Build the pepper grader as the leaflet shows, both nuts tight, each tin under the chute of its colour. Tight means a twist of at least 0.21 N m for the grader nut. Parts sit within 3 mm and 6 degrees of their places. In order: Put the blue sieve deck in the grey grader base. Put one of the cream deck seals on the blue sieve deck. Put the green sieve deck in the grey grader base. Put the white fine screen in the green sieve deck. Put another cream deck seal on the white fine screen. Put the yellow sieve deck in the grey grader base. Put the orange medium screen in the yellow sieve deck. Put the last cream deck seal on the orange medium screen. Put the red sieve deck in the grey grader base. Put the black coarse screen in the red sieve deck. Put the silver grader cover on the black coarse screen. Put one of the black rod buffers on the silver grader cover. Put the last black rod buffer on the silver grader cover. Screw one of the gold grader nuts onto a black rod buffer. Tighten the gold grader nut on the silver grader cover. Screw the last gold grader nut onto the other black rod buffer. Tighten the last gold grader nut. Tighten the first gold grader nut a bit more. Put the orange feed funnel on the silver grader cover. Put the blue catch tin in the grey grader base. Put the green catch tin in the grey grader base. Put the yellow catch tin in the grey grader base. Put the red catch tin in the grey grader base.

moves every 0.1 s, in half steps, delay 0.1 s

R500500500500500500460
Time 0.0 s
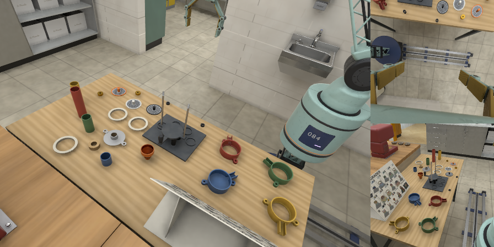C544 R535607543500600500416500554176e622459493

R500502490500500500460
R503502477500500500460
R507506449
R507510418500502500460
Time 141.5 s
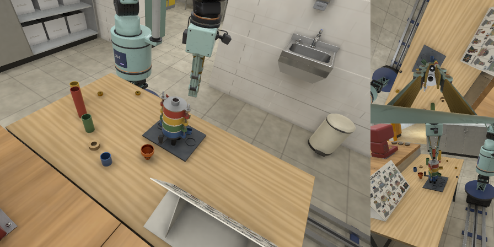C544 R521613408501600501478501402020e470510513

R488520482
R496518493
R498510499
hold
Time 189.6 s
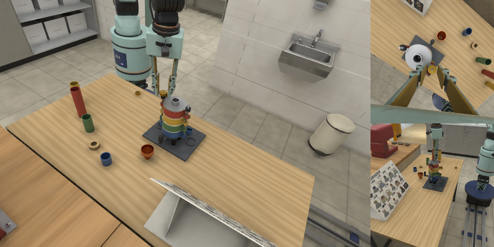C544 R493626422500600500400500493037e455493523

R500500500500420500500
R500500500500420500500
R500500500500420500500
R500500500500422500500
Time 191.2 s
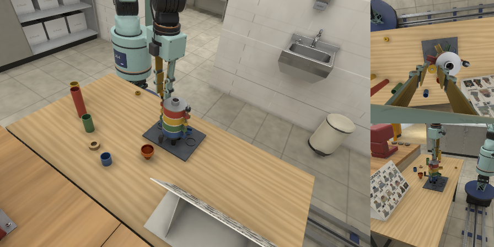C544 R493626422500600500579500439037e455493523

R500500500500420500500
R500500500500422500500
R500500500500444500500
hold
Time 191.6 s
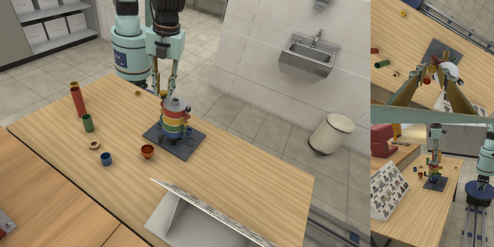C544 R493626422500600500600500492037e455493523

hold
R500500500500500500480
hold
hold
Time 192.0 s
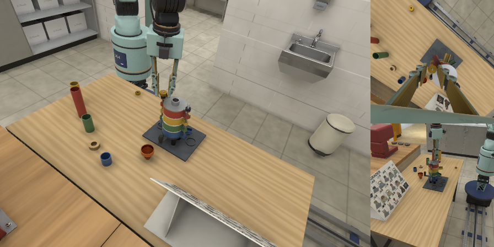C544 R493626422500600500600500498031e455493523

hold
R500500500500502500500
R500500500500526500500
R500500500500558500500
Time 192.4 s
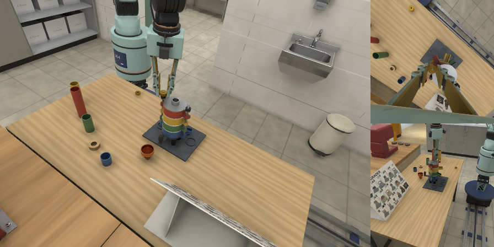C544 R493626422500600500600500495028e455493523

R500500500500574500500
R500500500500578500500
R500500500500580500500
R500500500500580500500
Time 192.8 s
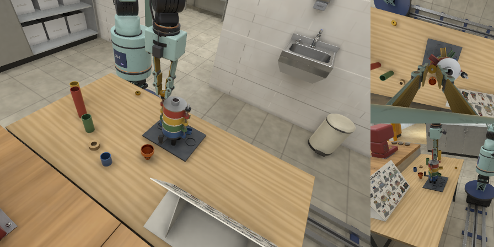C544 R493626422500600500582500443028e455493523

R500500500500580500500
R500500500500580500500
R500500500500578500500
R500500500500578500500
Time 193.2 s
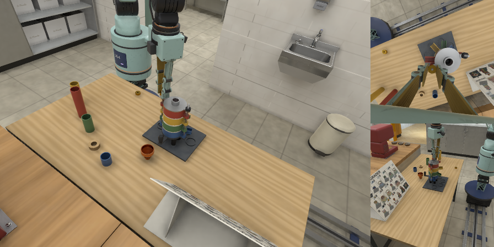C544 R493626422500600500535500406028e455493523

R500500498500580500500
R500500498500580502500
R500500498500580502500
R500500498500580500500
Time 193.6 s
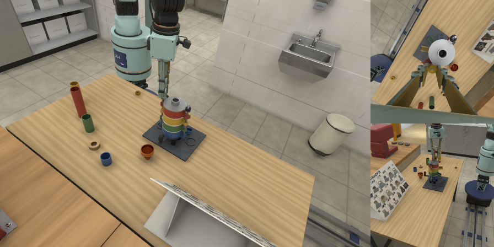C544 R493626422500600500476500403028e455493523

R500500498500580500500
R500500498500580500500
R500500498500580500500
R500500498500578500500
